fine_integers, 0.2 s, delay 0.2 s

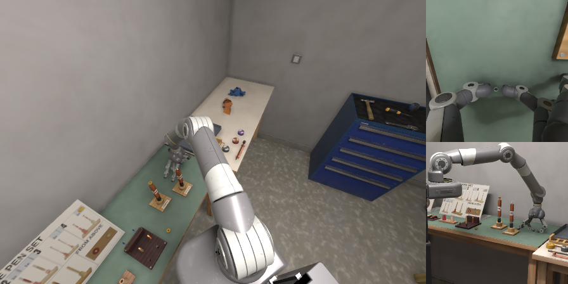R 724 -4 865, 0 0 -100, -57 82 0, 18, tips 0 -23 157, 30 123 158, 0 19 159, -30 123 158. Base. Camera 10 118 1834, 60 -33 -73, -48 -88 0
72409,-445,86498,9418,-29965,11,1824,0,-2279,15714,3034,12267,15815,0,1875,15863,-3034,12264,15849,0,0,0

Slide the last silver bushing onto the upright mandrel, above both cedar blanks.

72452,-430,86257,9427,-29976,17,1818,0,-2191,15719,3034,12456,15731,0,2020,16054,-3034,12508,15692,-3,0,5
